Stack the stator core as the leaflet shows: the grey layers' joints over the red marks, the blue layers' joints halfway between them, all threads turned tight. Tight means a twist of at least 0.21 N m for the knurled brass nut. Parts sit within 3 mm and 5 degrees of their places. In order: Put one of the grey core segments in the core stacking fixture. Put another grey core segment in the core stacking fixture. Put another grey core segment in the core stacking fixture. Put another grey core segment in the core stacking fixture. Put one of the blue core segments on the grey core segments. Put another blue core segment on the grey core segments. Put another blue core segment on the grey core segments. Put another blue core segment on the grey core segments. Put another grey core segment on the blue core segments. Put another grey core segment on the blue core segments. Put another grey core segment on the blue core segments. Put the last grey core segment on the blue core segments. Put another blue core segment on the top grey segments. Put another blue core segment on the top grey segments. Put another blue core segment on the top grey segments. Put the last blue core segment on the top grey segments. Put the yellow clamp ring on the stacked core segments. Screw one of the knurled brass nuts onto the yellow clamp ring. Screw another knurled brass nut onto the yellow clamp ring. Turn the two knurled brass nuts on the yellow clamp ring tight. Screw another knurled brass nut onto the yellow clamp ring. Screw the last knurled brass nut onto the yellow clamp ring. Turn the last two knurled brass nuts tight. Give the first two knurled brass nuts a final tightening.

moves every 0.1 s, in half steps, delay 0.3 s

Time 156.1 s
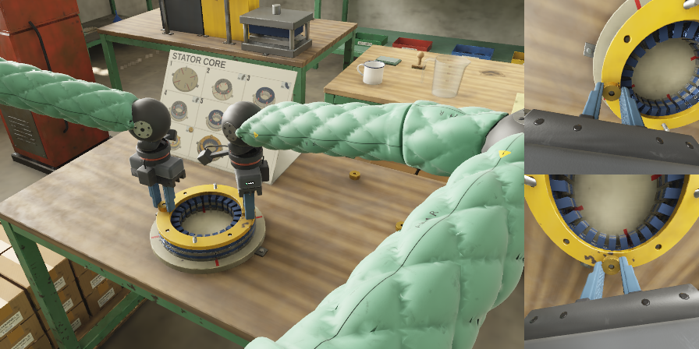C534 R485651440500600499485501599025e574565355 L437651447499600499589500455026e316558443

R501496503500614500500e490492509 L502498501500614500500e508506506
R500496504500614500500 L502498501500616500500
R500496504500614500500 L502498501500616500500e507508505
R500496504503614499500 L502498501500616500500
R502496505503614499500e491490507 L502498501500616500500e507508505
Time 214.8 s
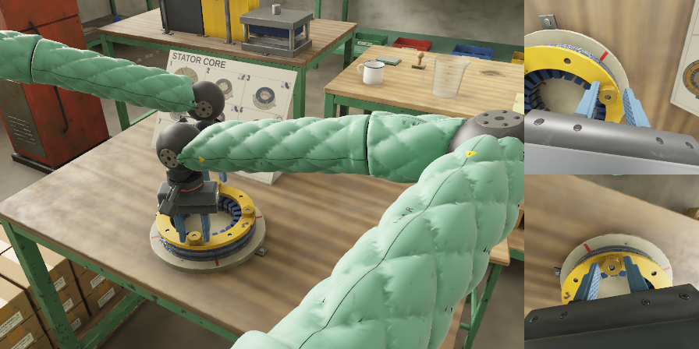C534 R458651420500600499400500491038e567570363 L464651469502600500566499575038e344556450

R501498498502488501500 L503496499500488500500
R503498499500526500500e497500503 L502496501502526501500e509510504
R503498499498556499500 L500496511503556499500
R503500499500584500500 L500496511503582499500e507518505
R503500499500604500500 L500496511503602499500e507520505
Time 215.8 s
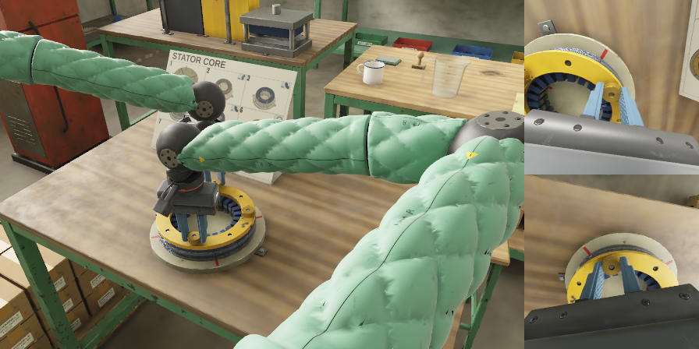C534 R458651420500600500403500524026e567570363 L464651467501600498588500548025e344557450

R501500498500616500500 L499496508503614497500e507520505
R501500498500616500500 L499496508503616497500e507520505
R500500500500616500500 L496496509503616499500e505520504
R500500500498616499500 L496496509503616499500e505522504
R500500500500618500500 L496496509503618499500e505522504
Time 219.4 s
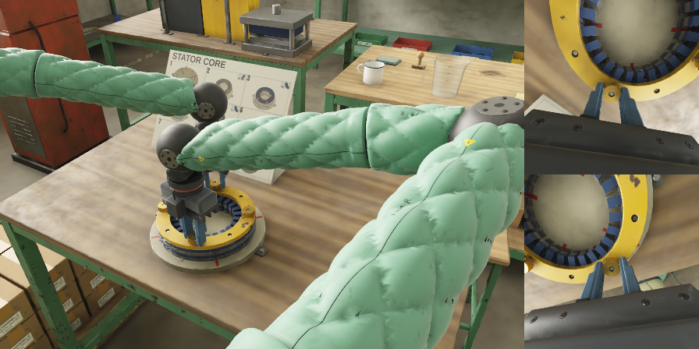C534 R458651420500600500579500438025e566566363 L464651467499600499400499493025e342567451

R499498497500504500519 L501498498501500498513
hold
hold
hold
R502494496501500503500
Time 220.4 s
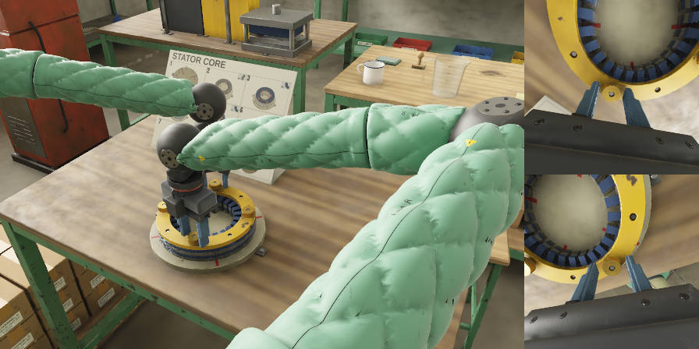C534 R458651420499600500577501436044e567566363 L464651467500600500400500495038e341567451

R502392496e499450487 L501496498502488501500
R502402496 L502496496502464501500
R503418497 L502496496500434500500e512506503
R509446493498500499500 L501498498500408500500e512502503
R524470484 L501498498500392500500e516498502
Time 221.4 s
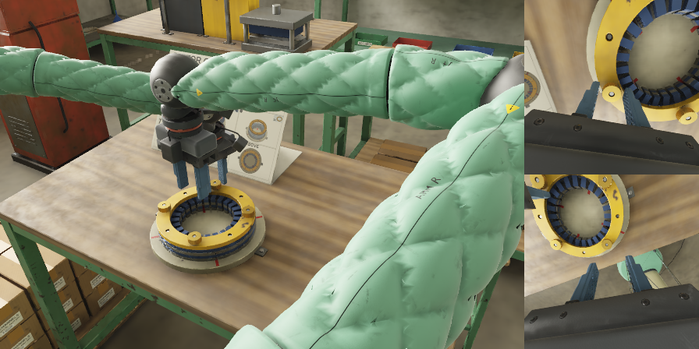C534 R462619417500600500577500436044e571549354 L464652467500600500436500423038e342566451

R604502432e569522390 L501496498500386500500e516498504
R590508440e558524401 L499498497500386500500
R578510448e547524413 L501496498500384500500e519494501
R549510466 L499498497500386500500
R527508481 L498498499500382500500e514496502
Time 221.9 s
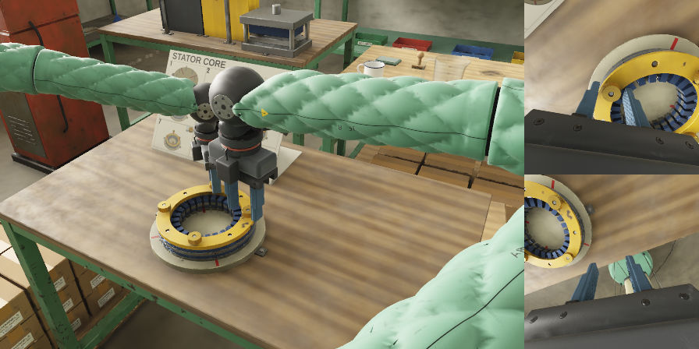C534 R486619401499600500577501436044e591553327 L464651467499600500524500403038e342564451

R508504492 L498498499500382500500
L498496499500386500500e514494502
L498498499500386500500
L498496499501386498500e511492500
L497498497501402498500
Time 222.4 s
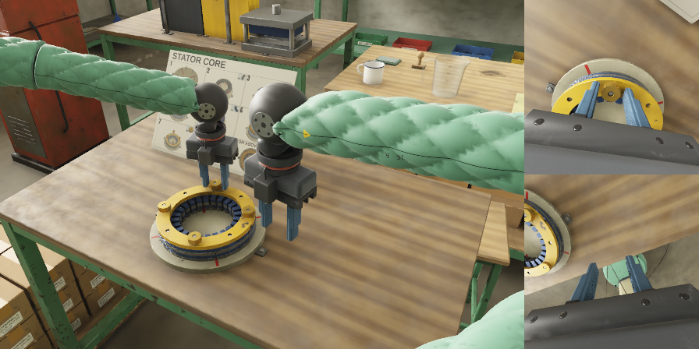C534 R501622392499600500577501436044e598556312 L464651467499600500599501483038e344560451

L499496497500422500500
L499498497500452500500
hold
L498496499500496500500
hold
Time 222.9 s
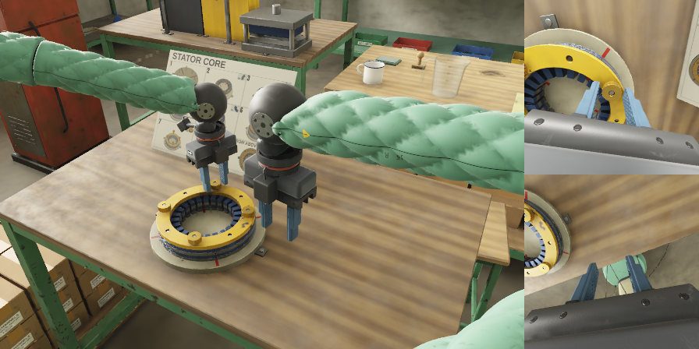C534 R501622392499600500577500436044e598556312 L464651467500600499574501568038e344558450

hold
hold
hold
R496496498 L496498498
hold
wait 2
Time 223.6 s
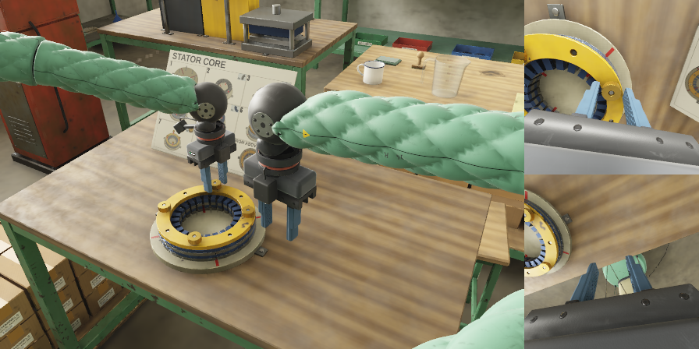C534 R500622392499600500577500436044e598556313 L464651467500600499567501574038e344558450

L498496499500506500478e512502503
L497496501500514500500
L497496501503532499500
L496498498503552499500
L498496499500580500500e509514504
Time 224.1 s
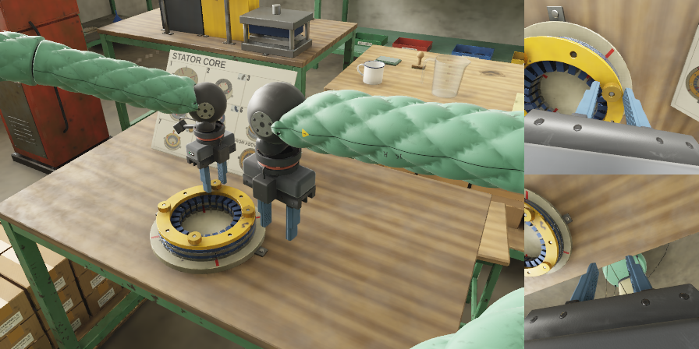C534 R500622392499600500577500436044e598556313 L464651467500600499570501572038e344557450

L498496499500602500500
L499496497501612498500e507520505
L497496497501614498500
L496496498501612498500e507522505
L496496498500614500500
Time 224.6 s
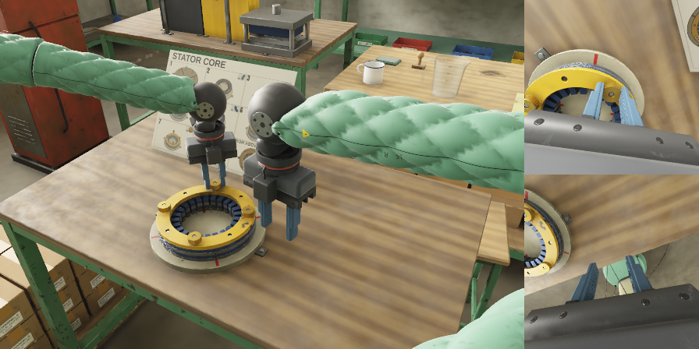C534 R500622392499600500577500436044e598556313 L464651467500600500599500515025e343559450

L496496498500614500500e511518505
L496496498500612500500
L496496498500614500500e511518505
L494496498500614500500
L494496500500616500500e509516504
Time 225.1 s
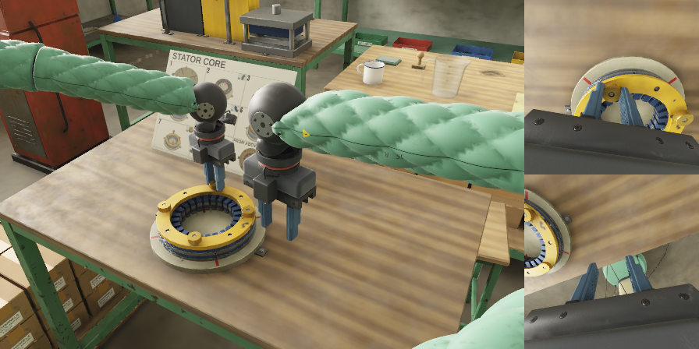C534 R500622392499600500577500436044e598556313 L464651467500600500565500424025e342562451

L494496500500614500500
L494496500500612500500e509516504
L494496500500612500500
L495496502500612500500e507512503
L495496502500612500500
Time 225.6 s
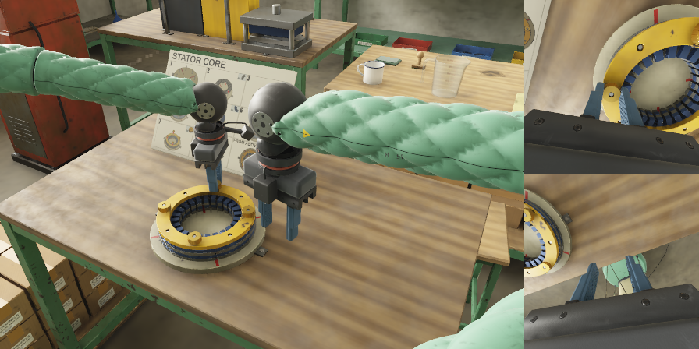C534 R500622392499600500577500436044e598556313 L464651467500600500470500405025e342565451

L495496502500614500500e507514503
L498498499500464500500
hold
hold
hold
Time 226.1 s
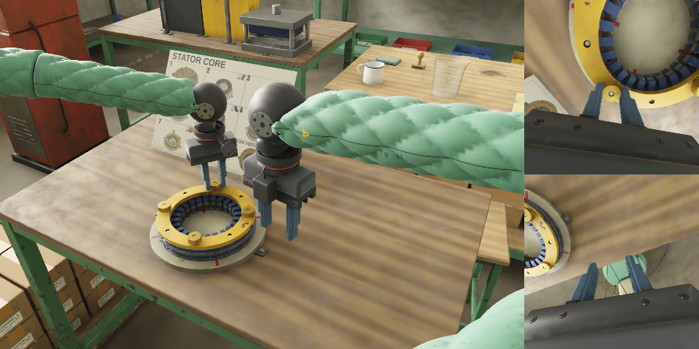C534 R500622392499600500577500436044e598556313 L464651467500600499407500464026e341567451

hold
L500498496500502500500
L500498496500506500500
L500498496502508501500e512504503
L499498497502508501500e512502503
Le512504503
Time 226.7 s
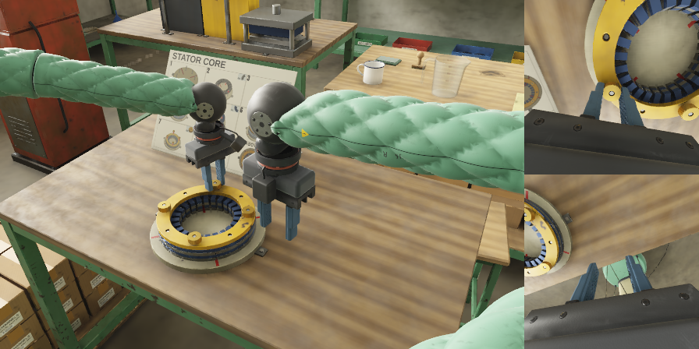C534 R500622392499600500577500436044e598556313 L464651467500600499425500434025e341567451

hold
L500498496500504500500
hold
L500498496500504500519
hold
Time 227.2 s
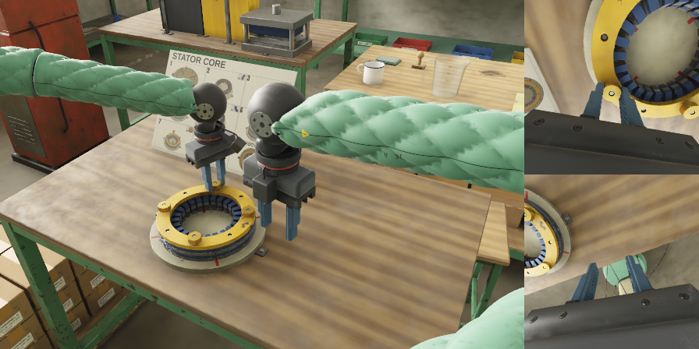C534 R500622392499600500577500436044e598556313 L464651467500600500423500436025e341566451

hold
hold
hold
hold
L498496499
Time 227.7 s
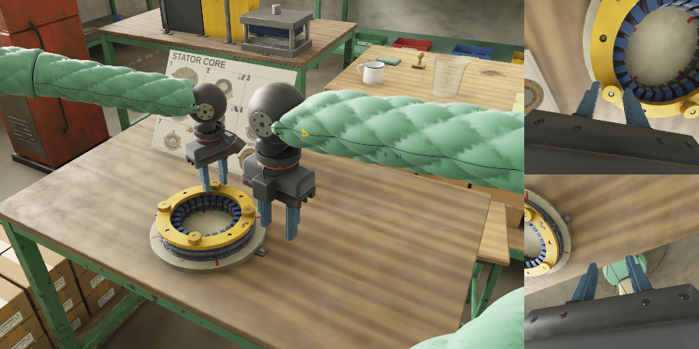C534 R500622392499600500577500436044e598556313 L464651467500600500422500437044e342566451

R497498503 L498490499
R495498511500502500500 L498480499
R489504528501506498500 L499466497
R481512551501508498500 L499460497
R472526577500512500500 L499468497498498499500
R467536595500516500500 L493482495
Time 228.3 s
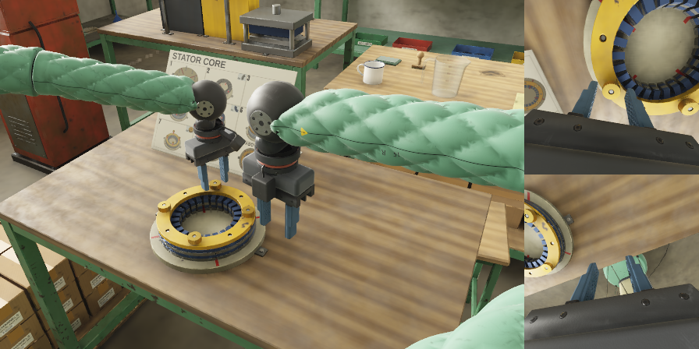C534 R500622394499600500576500435044e597556314 L464649467500600500422500438044e341566451

R463546606500518500500e449522602 L473490480500498500500e484496496
R461550610502518501500e445524603 L451494462500496500500e465496490
R460552607503518499500 L427494442501492498500e437500485
R464552598503516499500 L413498432500490500500e423506481
R469552585502514501500 L409500428500490500500e419508477
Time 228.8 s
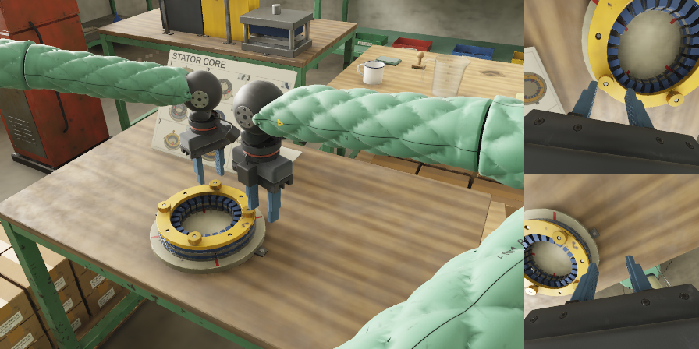C534 R492631417500600499567499426044e589558333 L461644465500600500423500437044e338563450

R479542567502512501500 L419504434500490500500e431512478
R488528540 L444508451
R496514520503504499500 L470508468499496502500
R500506504 L489504485
hold
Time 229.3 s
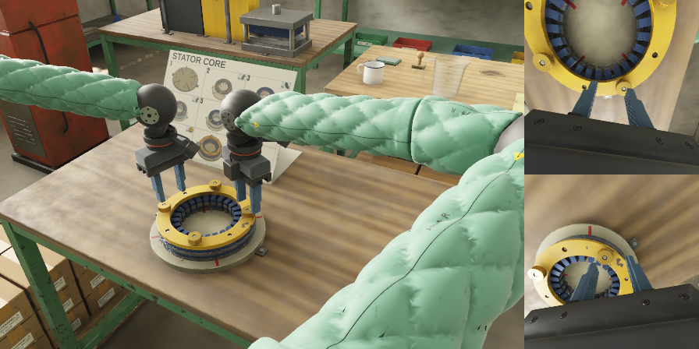C534 R485644439500600499557499418044e576565352 L440645449501600501428501430044e318563444

hold
hold
hold
hold
R504496495 L503496497
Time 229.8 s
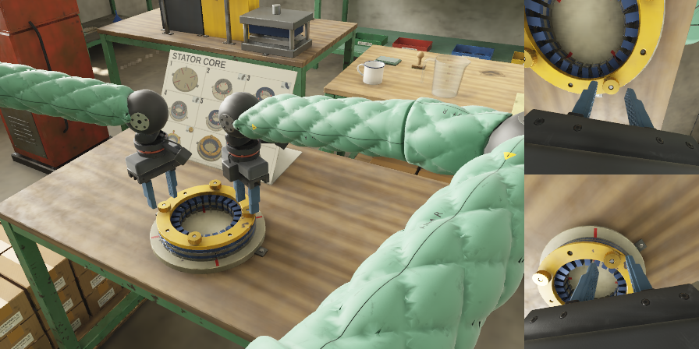C534 R484646440500600500557500417044e574566355 L437646446500600500429500430044e313564443

hold
hold
L501498498
hold
R501498498
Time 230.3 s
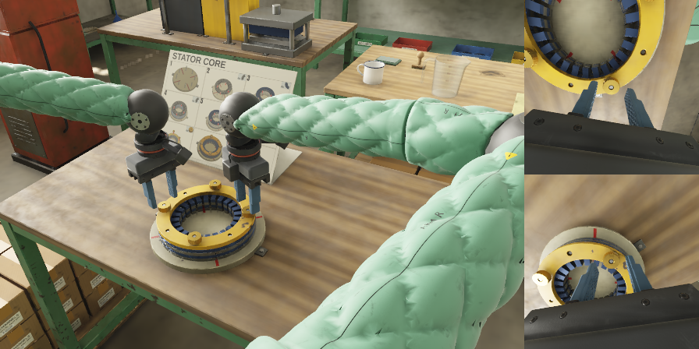C534 R485646440500600500557500417044e575566355 L437646446500600500429500430044e314564443

R501502498 L499502497500498500500
R501510498 L499508497500496500500
R499518497 L501518498
R499524497499500502500 L501522498
R501518498 L501518498
R501510498 L501510498
hold
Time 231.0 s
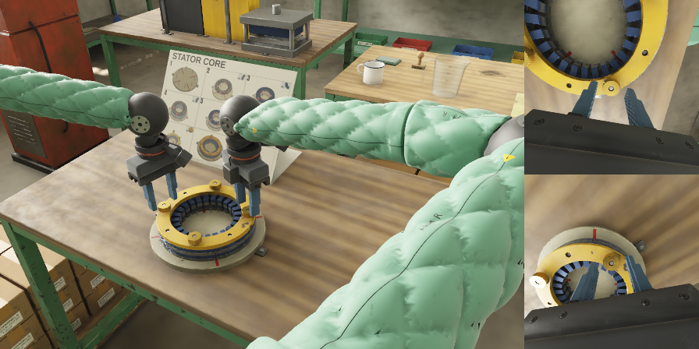C534 R485648440500600500557500417044e575567355 L437648446500600500430500429044e314565443

hold
R502498496502500501472 L500496496500500500472
hold
R501498498500500500500 L501498498
R501496498
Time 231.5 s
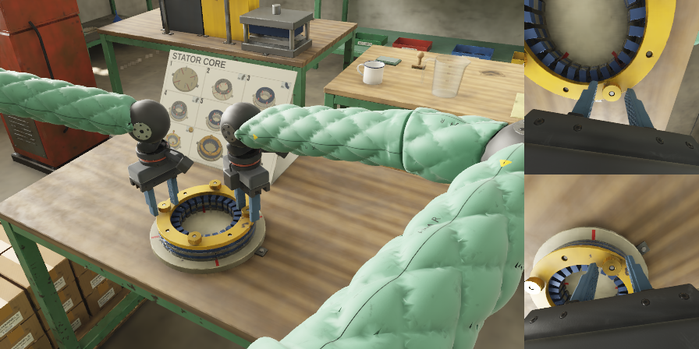C534 R484651440500600500557500418044e575569355 L437651447500600500430500429044e314567443

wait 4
R501496498500502500500 L502498496500502500500
L502498496500504500500
R501496498500504500500
R501496498501506498500 L501498498502506501500
hold
hold
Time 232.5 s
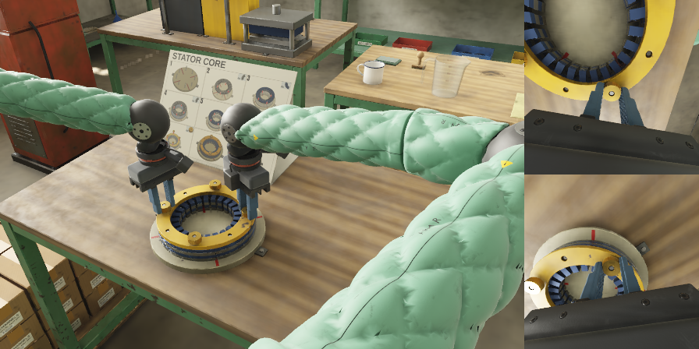C534 R485651440500600500556500417025e575569355 L437651447500600500430500429025e314567443

R501496498500502500519 L501498498500504500519
hold
hold
hold
hold
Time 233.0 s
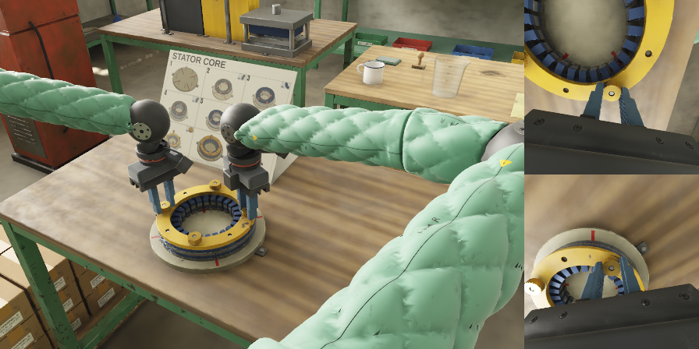C534 R485651440500600500555500417029e575569355 L437651447500600500429500430029e314567443

R502492496 L500490496
R502484496 L500482496e510492502
R499462497 L502462496
R500438496 L502438496
R506410492 L494410498
R512398481500500500536e508456482 L480396501500500500536e480464485
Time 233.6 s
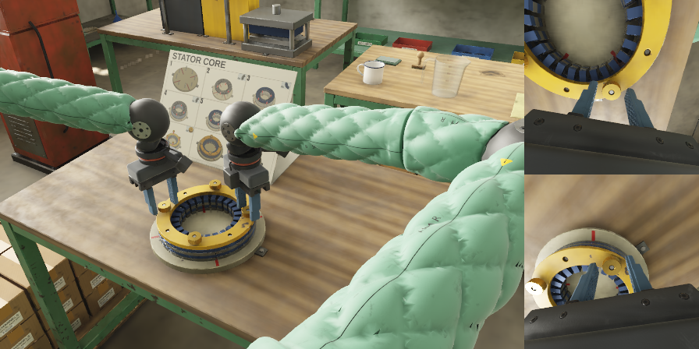C534 R485651440500600500555500416044e575568355 L437651447500600500428500431044e314566443

R533396457e524454458 L450396505e453468472
R555408430e545464432 L416408509e422484457
R572436409e559484410 L389436513e402510449
R581458399e565496399 L377460516e398518438
R580488401e561510400 L378488517
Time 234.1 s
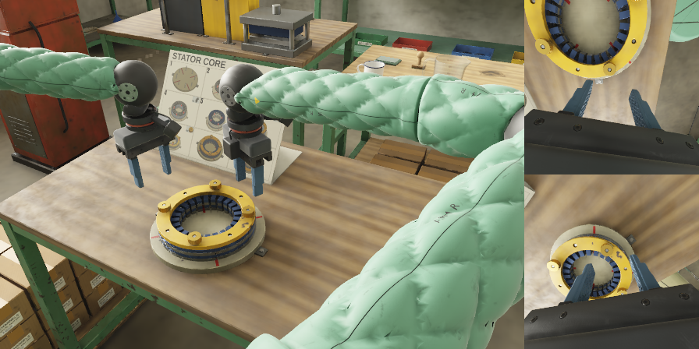C534 R488629436500600500555500416068e578557349 L432629447500600500428501431070e307557438

R571504412e553518409 L393502514
R552512437e533520440 L422512511
R529510462e517516470 L457510504
R513508484e505510493 L484506502
hold
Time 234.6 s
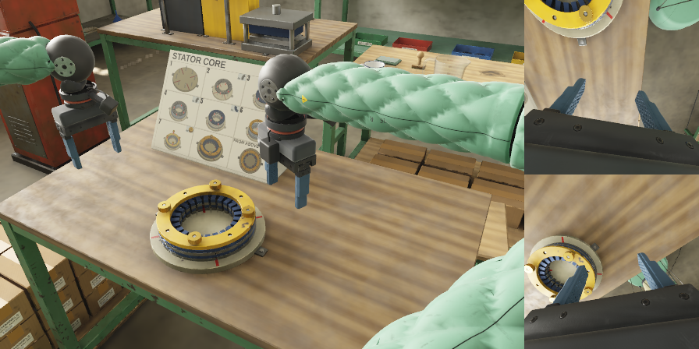C534 R506620413500600501555501416080e594555322 L403620451501600500428501431080e279562422

hold
hold
hold
hold
L502496496
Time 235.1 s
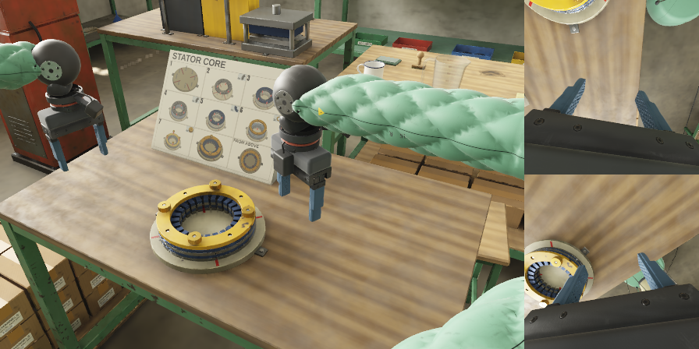C534 R510622408500600500555500416080e596556317 L397622453500600500428500431080e275564418

L502494496
hold
L502496496
hold
hold
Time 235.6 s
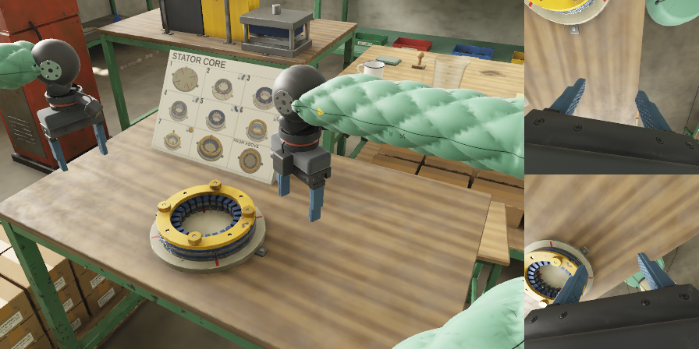C534 R510622408500600500555500416080e596556317 L397622452500600500428500431080e275564418

hold
hold
hold
hold
hold
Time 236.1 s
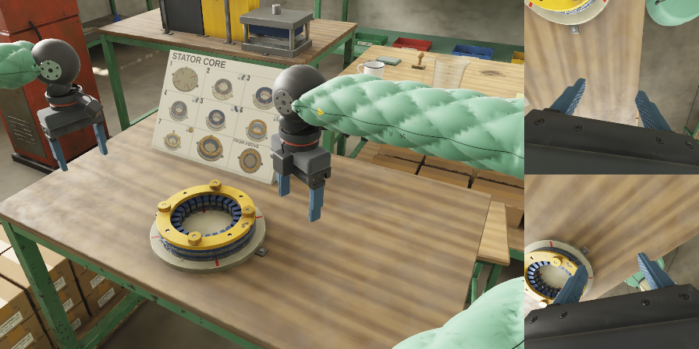C534 R510622408500600500555500416080e596556317 L397622452500600500428500431080e275564418

hold
hold
hold
hold
hold
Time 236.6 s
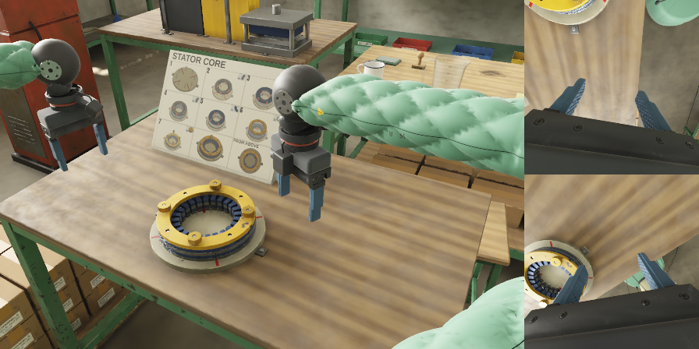C534 R510622408500600500555500416080e596556317 L397622452500600500428500431080e275564418

done
